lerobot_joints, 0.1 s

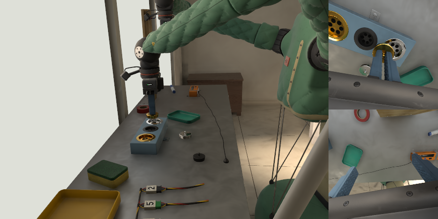R joints 110 29 -87 101 109 -98 74, 715 -4 275, 0 0 -100, 0 -100 0, 110. L joints -47 137 37 103 117 -66 39, 780 326 93, 0 0 -100, 0 -100 0, 7. Torso joints 487. Camera 723 1266 407, 2 -95 -32, -100 0 -6
{"right_j1.pos": 109.8, "right_j2.pos": 28.5, "right_j3.pos": -87.4, "right_j4.pos": 100.7, "right_j5.pos": 109.0, "right_j6.pos": -98.3, "right_j7.pos": 74.0, "right_grip.pos": 100, "left_j1.pos": -46.9, "left_j2.pos": 137.0, "left_j3.pos": 37.1, "left_j4.pos": 102.7, "left_j5.pos": 117.2, "left_j6.pos": -65.6, "left_j7.pos": 39.5, "left_grip.pos": 6, "t1.pos": 487.1}

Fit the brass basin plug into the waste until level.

{"right_j1.pos": 109.8, "right_j2.pos": 28.6, "right_j3.pos": -87.4, "right_j4.pos": 100.7, "right_j5.pos": 109.0, "right_j6.pos": -98.3, "right_j7.pos": 73.9, "right_grip.pos": 100, "left_j1.pos": -46.4, "left_j2.pos": 134.3, "left_j3.pos": 36.0, "left_j4.pos": 100.6, "left_j5.pos": 116.8, "left_j6.pos": -67.3, "left_j7.pos": 35.5, "left_grip.pos": 0, "t1.pos": 487.1}
